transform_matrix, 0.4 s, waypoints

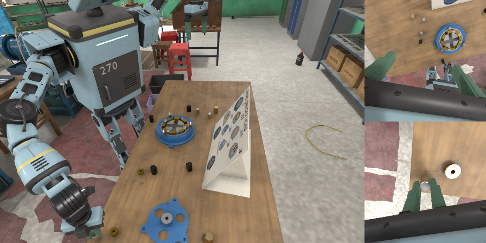R 512 -513 40, 0 0 -100, 62 79 0, 19. L 382 265 481, 0 0 -100, 0 -100 0, 110. Base. Camera 971 -531 745, -53 58 -62, 77 63 -6
right matrix: -0.786 0.618 0.001 0.512 0.618 0.786 0.005 -0.513 0.002 0.004 -1.000 0.040; gripper: 0.019
left matrix: 1.000 -0.001 0.002 0.382 -0.001 -1.000 -0.002 0.265 0.002 0.002 -1.000 0.481; gripper: 0.110
base: 0.000 0.000 0.000

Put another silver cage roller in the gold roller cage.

right matrix: -0.786 0.619 0.001 0.513 0.619 0.786 0.005 -0.514 0.002 0.004 -1.000 0.081; gripper: 0.000
